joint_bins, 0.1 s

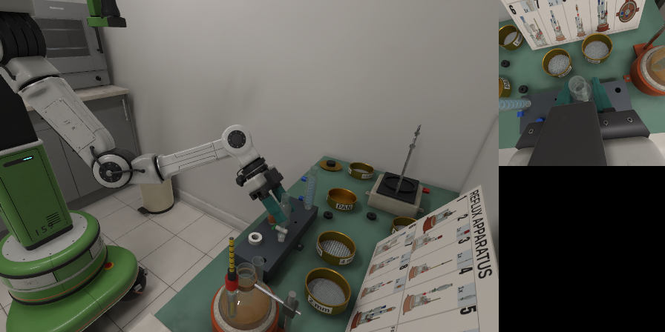R joints -16 29 -29 80 -19 -74 48, 951 248 139, 70 -3 -71, -4 -100 0, 39. Torso joints 506. Base. Camera 1154 -251 553, -47 75 -47, 84 54 2

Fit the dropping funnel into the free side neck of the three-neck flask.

128 131 129 134 130 120 124 78 128 128 128 128
